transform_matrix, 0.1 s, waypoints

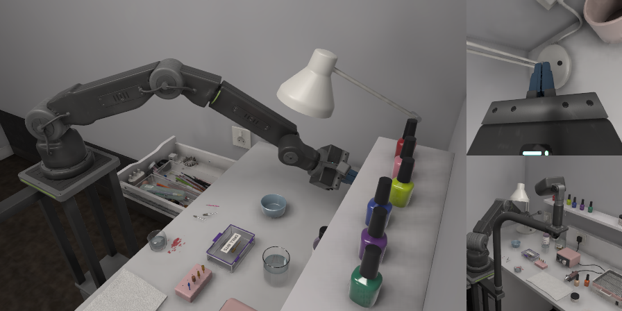R 667 329 146, 77 43 -48, 4 -78 -63, 0. Camera 808 -392 670, -48 69 -54, 84 54 -5
matrix: 0.638 0.044 0.769 0.667 -0.463 -0.776 0.428 0.329 0.615 -0.629 -0.475 0.146; gripper: 0.000

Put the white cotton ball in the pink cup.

matrix: 0.574 0.146 0.806 0.710 -0.330 -0.859 0.391 0.293 0.749 -0.490 -0.445 0.145; gripper: 0.002
